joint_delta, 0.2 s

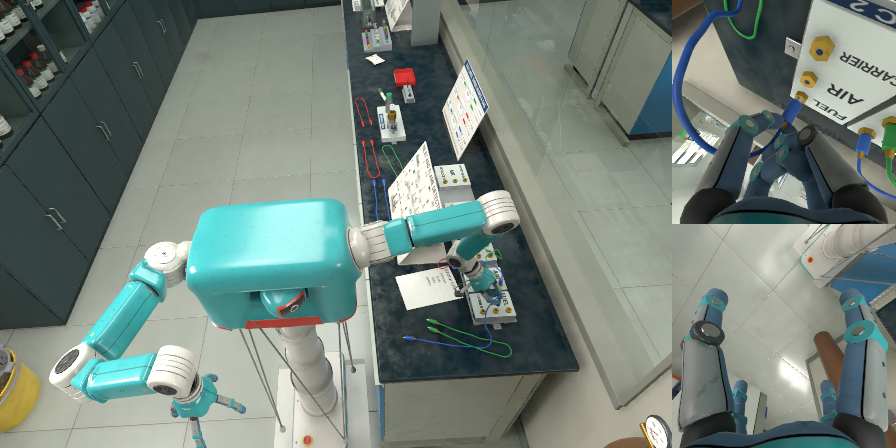R joints 86 40 -46 102 99 -115 -8, 400 -120 1290, 0 0 -100, 0 100 0, 126, tips 0 -73 123, 72 0 123, 0 72 123, -72 0 123. L joints -45 101 -64 115 135 66 7, -30 677 956, 36 61 -71, -35 -61 -71, 0, tips 0 -17 96, 10 0 123, 0 16 69, -6 0 122. Torso joints 615. Base. Camera 731 227 2226, -67 -5 -74, 3 100 -8

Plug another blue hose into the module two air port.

Rt500500500 L503494501495501496495500t500494489i489500494m500501510r511500493 B500500500
